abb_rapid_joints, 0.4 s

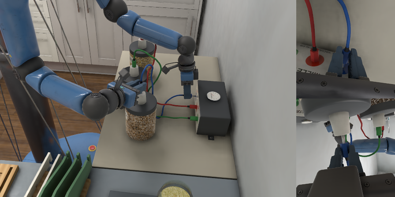R joints 30 -10 110 74 -97 98, 427 -170 1085, 42 86 -29, -90 44 0, 17. L joints -19 28 56 4 -74 22, 599 23 904, 14 -13 -98, -7 99 -14, 17. Torso joints 831. Base. Camera 552 -933 1728, -9 73 -67, 99 15 3
T_ROB_R: MoveAbsJ [29.9,-9.9,109.9,74.0,-96.6,98.4], vmax, fine, tool0;
T_ROB_R: g_MoveTo 16.7;
T_ROB_L: MoveAbsJ [-18.6,28.0,56.2,4.5,-74.2,22.3], vmax, fine, tool0;
T_ROB_L: g_MoveTo 16.7;
Set_torso [831.0];
Set_base [0.0,0.0,0.0];

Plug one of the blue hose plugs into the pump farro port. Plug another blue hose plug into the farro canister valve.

T_ROB_R: MoveAbsJ [28.6,-9.1,106.0,72.4,-94.7,95.9], vmax, fine, tool0;
T_ROB_R: g_MoveTo 0.0;
T_ROB_L: MoveAbsJ [-17.8,32.8,47.6,4.3,-69.5,21.4], vmax, fine, tool0;
T_ROB_L: g_MoveTo 0.0;
Set_base [-0.2,0.0,0.0];
